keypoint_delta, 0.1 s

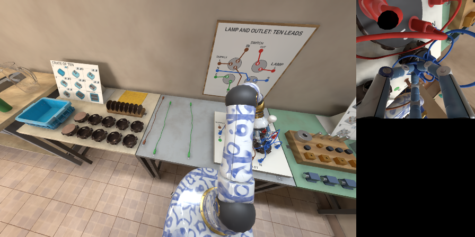R 489 627 338, 31 78 -55, 25 -62 -74, 11, tips 0 -12 144, 13 5 145, -14 6 146. Base. Head 12 52. Camera 716, 0 78 62, 100 0 0

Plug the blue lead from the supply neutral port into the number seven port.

R501499499496511513504489487t500488503i506508502m495506501 B500500500
